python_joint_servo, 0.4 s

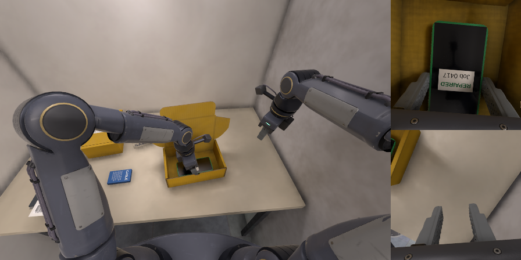R joints -5 8 0 96 -20 69 -34, 449 -253 201, 17 4 -98, 68 -73 9, 36. L joints -18 36 9 107 -22 41 -35, 419 8 27, 4 -20 -98, -98 -21 0, 72. Torso joints 435. Base. Head 0 46. Camera 53 -1 629, 69 0 -72, 0 -100 0
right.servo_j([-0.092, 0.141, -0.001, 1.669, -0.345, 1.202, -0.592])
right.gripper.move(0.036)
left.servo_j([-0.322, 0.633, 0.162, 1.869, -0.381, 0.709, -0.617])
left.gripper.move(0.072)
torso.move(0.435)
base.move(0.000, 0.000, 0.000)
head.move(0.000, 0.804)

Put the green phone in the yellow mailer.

right.servo_j([-0.092, 0.142, -0.002, 1.668, -0.344, 1.202, -0.593])
left.servo_j([-0.318, 0.650, 0.153, 1.877, -0.392, 0.682, -0.614])
left.gripper.move(0.082)
